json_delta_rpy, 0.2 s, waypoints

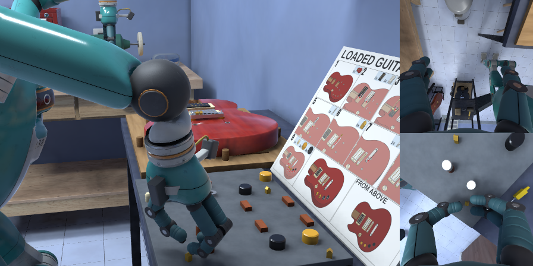R 399 -602 877, 18 17 -97, 66 -75 -1, 12, tips 0 -15 129, 12 14 131, -12 14 131. L 341 417 1026, 1 0 -100, 0 -100 0, 126, tips 0 75 145, 12 -74 147, -12 -74 147. Base. Camera 287 -1158 1209, 21 93 -29, 98 -22 0

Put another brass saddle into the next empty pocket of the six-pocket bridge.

{"right": {"position": {"x": 1.3, "y": 0.7, "z": -8.0}, "rotation": {"roll": -0.1, "pitch": -0.5, "yaw": -1.0}, "thumb": {"thumb_x": 0.0, "thumb_y": -0.4, "thumb_z": -0.1}, "index": {"index_x": 0.0, "index_y": 0.3, "index_z": 0.2}, "middle": {"middle_x": 0.0, "middle_y": 0.1, "middle_z": -0.1}}, "left": {"position": {"x": 0.2, "y": 0.0, "z": 0.0}}, "base": {"forward": 0.2, "left": 0.1, "turn_left": 0.0}}
